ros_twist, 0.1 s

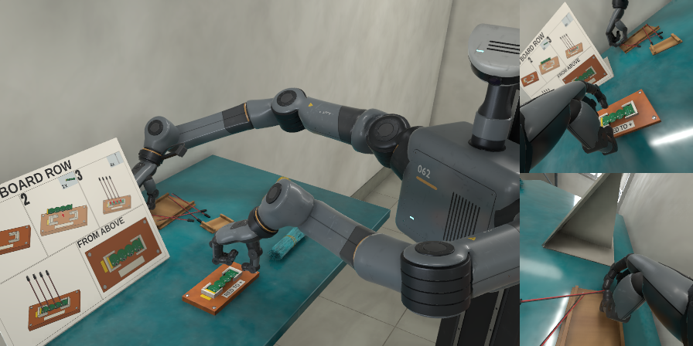R 562 -573 20, -6 24 -97, 97 26 1, 0, tips 17 38 107, 24 53 109, 6 44 72, -13 41 64. L 477 -212 65, 3 -3 -100, -66 75 -4, 21, tips 17 -20 107, 26 -72 109, 6 -44 74, -13 -40 66. Camera 935 705 764, -44 -79 -42, -89 46 5

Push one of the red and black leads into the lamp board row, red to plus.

right_twist: {linear: {x: -0.008, y: 0.001, z: 0.016}, angular: {x: 0.00, y: 0.00, z: 0.00}}
right_gripper: {position: 0.000}
right_thumb: {thumb_x: 0.000, thumb_y: 0.000, thumb_z: 0.000}
right_index: {index_x: 0.000, index_y: 0.000, index_z: 0.000}
right_middle: {middle_x: 0.000, middle_y: 0.000, middle_z: 0.000}
right_ring: {ring_x: 0.000, ring_y: 0.000, ring_z: -0.010}
left_twist: {linear: {x: 0.000, y: 0.000, z: 0.000}, angular: {x: 0.00, y: 0.00, z: 0.00}}
left_gripper: {position: 0.021}
left_thumb: {thumb_x: 0.000, thumb_y: 0.000, thumb_z: 0.000}
left_index: {index_x: 0.000, index_y: 0.000, index_z: 0.000}
left_middle: {middle_x: 0.000, middle_y: 0.000, middle_z: 0.000}
left_ring: {ring_x: 0.000, ring_y: 0.000, ring_z: 0.000}
